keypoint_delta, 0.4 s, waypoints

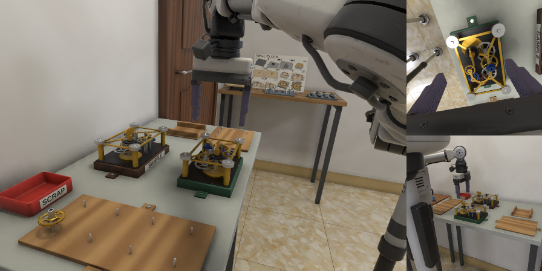R 40 136 520, 0 100 0, -95 0 30, 90. Base. Camera 294, 2 33 94, 100 -6 0

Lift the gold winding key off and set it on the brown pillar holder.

R502549494440500518560500481 B500500500
